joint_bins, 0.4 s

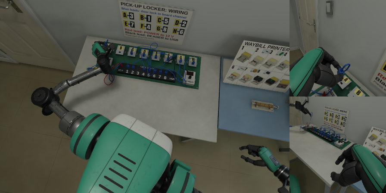R joints 113 112 -94 95 146 -88 -46, 328 -450 222, -11 55 -83, 75 59 29, 12, tips 15 28 124, 15 66 126, 6 44 74, -10 40 66, -21 39 60. L joints 22 83 -11 125 18 -88 133, 531 464 218, 73 14 -67, -4 -97 -24, 3, tips 13 -34 125, 16 -58 126, 7 -45 63, -10 -43 56, -22 -42 51. Torso joints 207. Base. Camera 107 -34 1061, 28 15 -95, 48 -88 0

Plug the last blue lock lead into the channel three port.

128 129 128 129 128 128 128 31 128 128 128 128 128 128 128 128 128 128 128 128 128 128 128 160 230 65 147 149 204 172 0 128 128 128 128 128 128 128 128 128 128 128 128 128 128 128 129 128 128 128
